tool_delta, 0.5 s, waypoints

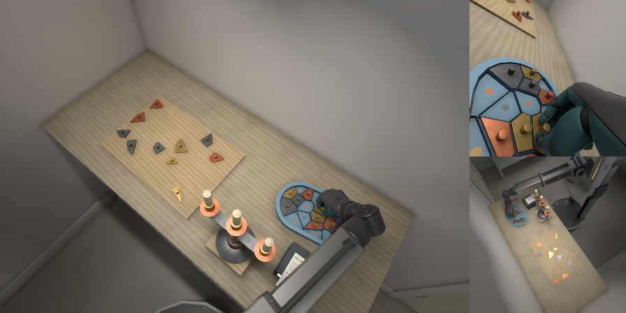R 315 936 314, 0 100 0, -35 0 94, 10, tips 14 34 122, 24 58 121, 6 60 123, -8 29 73, -18 31 64. Base. Camera 971, 1 87 49, 100 -1 0

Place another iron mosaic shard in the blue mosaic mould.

R499501492500499500509t500496500i500506502m500505499r500501504l500501505 B500500500
